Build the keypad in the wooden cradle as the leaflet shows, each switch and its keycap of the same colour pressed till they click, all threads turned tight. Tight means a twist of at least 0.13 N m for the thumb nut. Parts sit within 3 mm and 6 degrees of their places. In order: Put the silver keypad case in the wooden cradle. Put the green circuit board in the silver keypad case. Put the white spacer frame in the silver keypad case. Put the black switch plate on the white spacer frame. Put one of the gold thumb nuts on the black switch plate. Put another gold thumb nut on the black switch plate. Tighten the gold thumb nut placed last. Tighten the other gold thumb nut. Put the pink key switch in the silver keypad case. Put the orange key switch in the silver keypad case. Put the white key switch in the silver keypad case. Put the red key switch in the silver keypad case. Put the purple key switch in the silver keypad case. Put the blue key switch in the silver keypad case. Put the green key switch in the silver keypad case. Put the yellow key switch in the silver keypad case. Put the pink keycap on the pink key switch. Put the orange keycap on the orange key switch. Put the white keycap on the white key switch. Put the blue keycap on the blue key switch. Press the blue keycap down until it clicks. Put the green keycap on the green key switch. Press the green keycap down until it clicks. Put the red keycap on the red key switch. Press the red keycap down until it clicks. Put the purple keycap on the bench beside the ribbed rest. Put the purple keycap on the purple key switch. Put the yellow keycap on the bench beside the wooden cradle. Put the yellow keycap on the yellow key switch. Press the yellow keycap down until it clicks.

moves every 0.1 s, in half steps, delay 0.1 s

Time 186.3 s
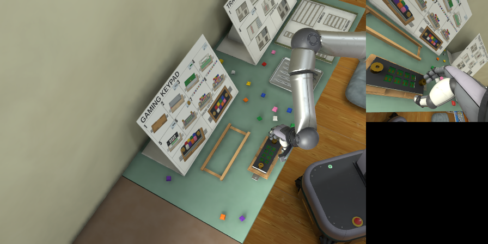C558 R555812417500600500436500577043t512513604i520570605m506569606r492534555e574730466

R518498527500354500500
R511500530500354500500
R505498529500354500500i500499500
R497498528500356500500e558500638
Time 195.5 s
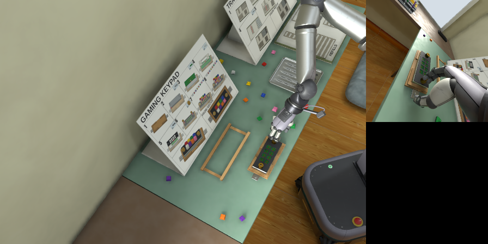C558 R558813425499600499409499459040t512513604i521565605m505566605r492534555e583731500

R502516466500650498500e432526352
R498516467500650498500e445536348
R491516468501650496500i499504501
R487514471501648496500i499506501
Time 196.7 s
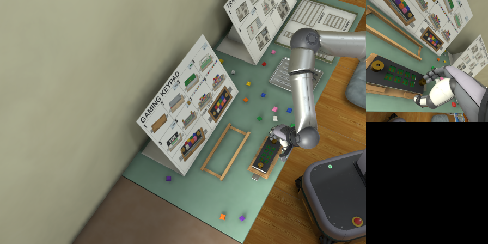C558 R555812417500600500442500582043t512513604i519571606m506568606r492534555e573734462

R520498526500354500500e525466616
R513498529500354500500i500498500e534476636
R507498532500354500500e548488648
R501498531500356500500e559498644
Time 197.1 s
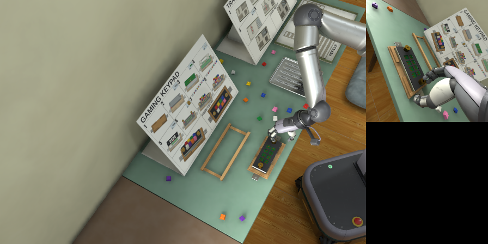C558 R557812423501600500400501496040t512513604i520566605m505566605r492534555e579727487

R493500527500358500500
R488500522500368500500
R487496514498406502500
R489494504
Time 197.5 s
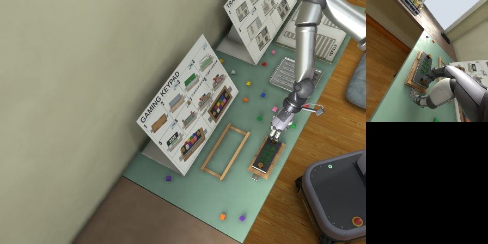C558 R556812427501600501432501426040t512513604i520566605m505566605r492534555e588723502

hold
R498498500500498500500
hold
hold
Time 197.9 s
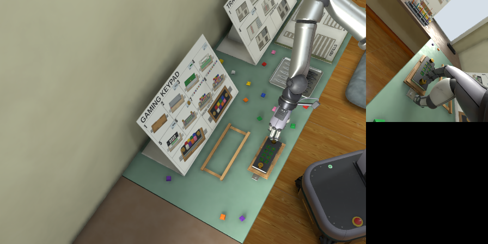C558 R556812427500600500437500422040t512513604i520566605m505566605r492534555e589721501

R500514500
R502524500500508500500
R507524495500544500500
R514518488502588498500
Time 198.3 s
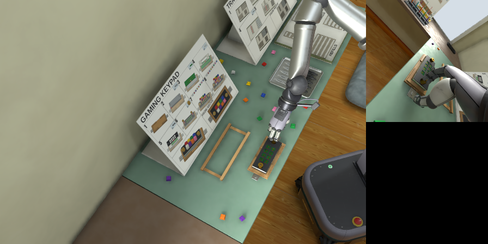C558 R556813427500600499432499427039t512513604i520565605m505566605r492534555e587726503

R516516478502624498500
R511516471502642498500e430532389
R505516468500648498500i499501501m500499501e433524359
R499516467500648498500i499503501e444528352
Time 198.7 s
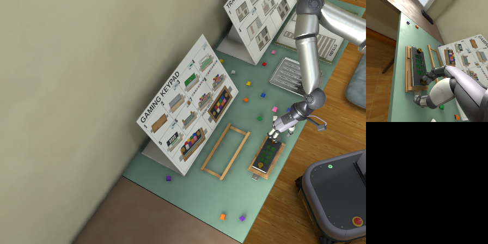C558 R558813423499600499401499485038t512513604i520563605m505566605r492534555e580731495

R493516468501648496500i499505501e457540359
R489516470501648496500i499506501
R482516475501648496500i499507501
R479516480501644496500i499508501m501502502e492540405
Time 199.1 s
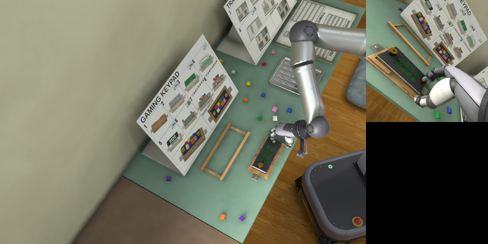C558 R555813417498600500435499576037t512513604i520562605m505564604r492534555e572737467

R482506489499606496500i499509501e500516441
R490494496499556496500m501502502e505488468
R503490507498482498500i500508500e510460502
R514490511498418500500
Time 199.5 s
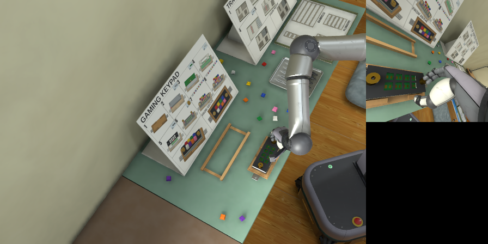C558 R553813416500600500471500596042t512513604i519570606m506566606r492534555e572737459

R524494516500374500500i501497500m500501500
R527496521500358500500i501495500m500500499
R522498526500356500500
R515498529500356498500m500499499
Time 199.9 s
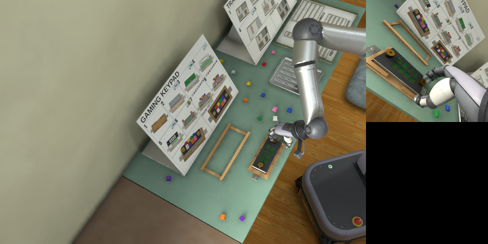C558 R556812419500600500416500555041t512513604i520567605m506566606r492534555e574730468

R509498530500354498500
R503498531500354500500e554498649
R495498528500358500500e559500630
R490500525500362500500e555478580
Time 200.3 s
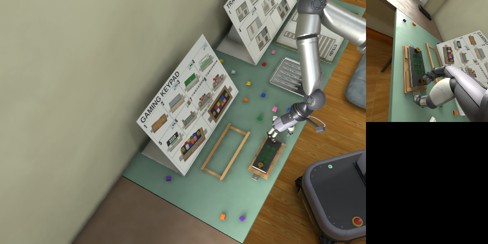C558 R557812425501600500409501460040t512513604i520566605m506566605r492534555e584725497

R487506518498394502500
R490516510497440504500
R500522500498504502500
R510518490500566498500
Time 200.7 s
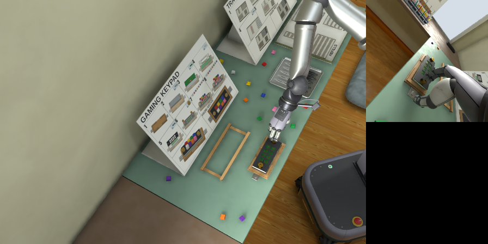C558 R556813427499600499435499424039t512513604i520565605m506564605r492534555e588724502

R515516482501612496500
R513516474503638496500m500501501
R507516469502646498500
R502516466502650498500i499501501e437528349
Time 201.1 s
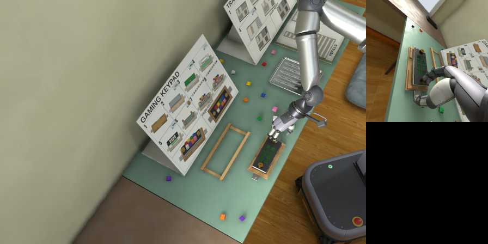C558 R558814423499600499401499487038t512513604i521563605m506565604r492534555e579730491

R496516467500650498500i499503501m499501501
R489516470501650496500i499505501
R484516473501650496500i499506501
R479516478501648496500i499507501m500503502
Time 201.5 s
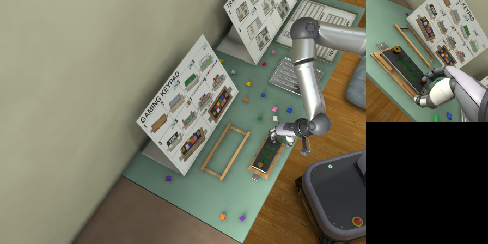C558 R556814418498600499428499569036t512513604i519561605m505564604r492534555e572735468

R480510484501626496500i500508501e496530428
R487498494499580496500i500509501m500504502e501508460
R500490502498514498500i500509501
R512490510498442498500i500508501m501504502
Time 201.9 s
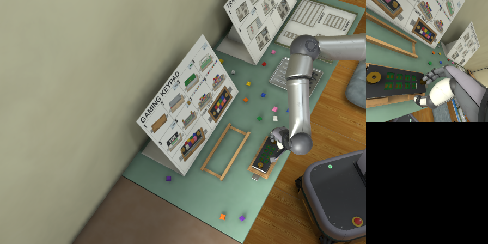C558 R553813416500600500473500596041t512513604i519568606m505566606r492534555e572738459

R522492514500390500500i500501500
R527494519500364500500i501496499m500499499
R525496522500356500500m500497498
R518498527500354500500i500497500
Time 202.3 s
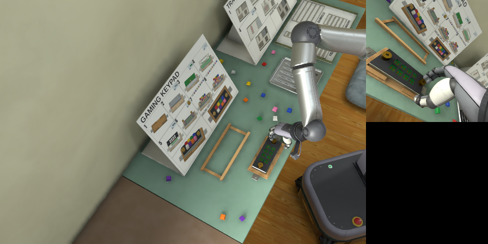C558 R556812419500600500415500553041t512513604i520567605m505567606r492534555e574730471

R511500530500354500500e538484643
R505498529500354500500i500499500e551498651
R499498528500356500500e561502642
R491500527500358500500e561486604
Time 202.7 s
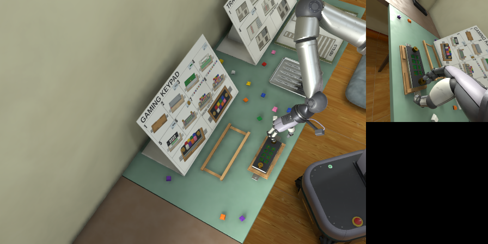C558 R557812425501600500405501467040t512513604i520566605m505565605r492534555e582728496

R488504522500378500500e546470552
R487512514498422502500
R495520503498482502500
R508518491500548500500
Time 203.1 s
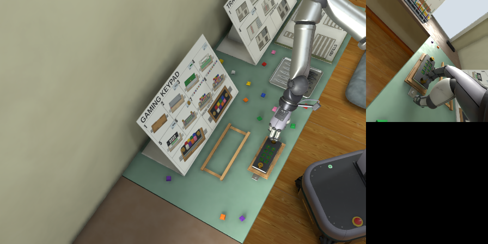C558 R556813428500600500436500423039t512513604i520565605m505565605r492534555e588725503

R515516484502600498500m500501501
R514516476500632498500m500501501
R509516469500644498500i500502501
R502516466500648498500e434524353
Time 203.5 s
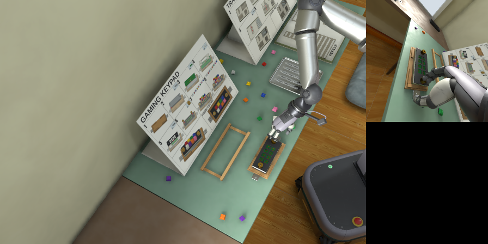C558 R558814424499600499402499480038t512513604i520562604m506566604r492534555e580732494

R496516465500650498500i500506501e445534348
R492514466501650496500i500508502m500500502e461542361
R485514467501648496500i501510502e473554376
R480516472501648496500i501511502e486544394
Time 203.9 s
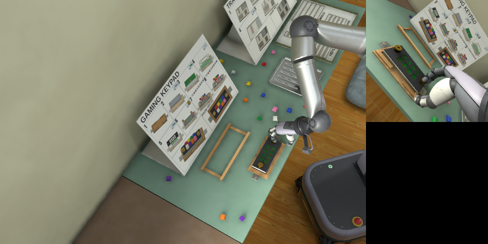C558 R556814418499600499424499564037t512513604i519560605m505566605r492534555e572737470

R477512480501636496500i501513501e495530412
R482502487498594498500i501513501m500499502e502504440
R492492497498536498500i502513500e506480475
R507490505498462500500i501508500m500496501e508462514
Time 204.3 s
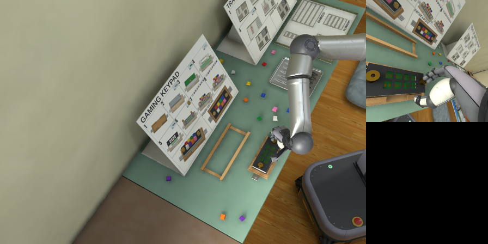C558 R553813416500600501474499597043t512513604i520572606m505568606r492534555e572738459

R519492509498404500500i500497499
R526494517500368500500i499493500m500499499
R525496522500358500500
R520498526500354500500i500496500m500501499
